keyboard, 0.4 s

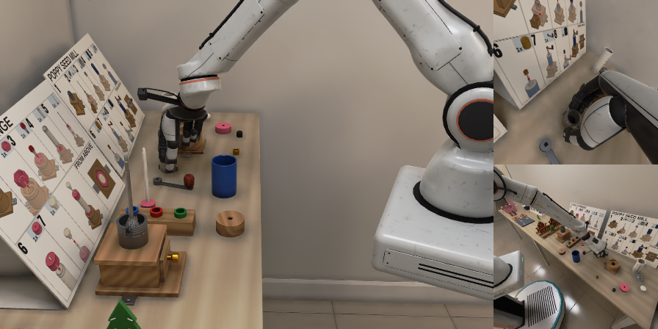R -187 574 1161, -17 98 -4, -21 0 98, 41, tips 21 34 177, 33 97 178, 9 97 178, -14 57 93, -30 55 85. Base. Camera 606, 1 45 89, 100 -2 0

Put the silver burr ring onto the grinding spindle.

> x20 thumb 1 8 -2 index 0 -4 -1 middle 0 -4 -2 ring 0 1 -1 little 0 1 -1
